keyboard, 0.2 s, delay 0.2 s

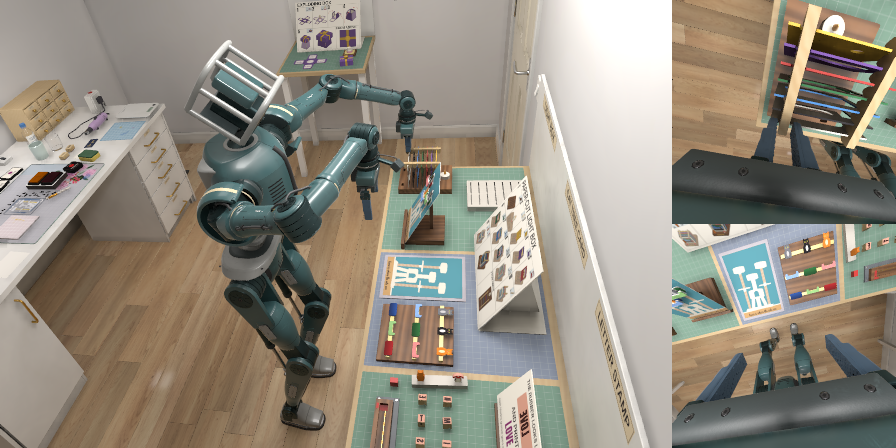R -19 876 1105, 0 100 0, -19 0 -98, 110. L 143 1145 1772, -1 100 0, -18 0 -98, 20. Base. Camera 1283, -9 65 76, 99 13 0

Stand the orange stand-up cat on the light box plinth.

L> a1 r14 s3 z4
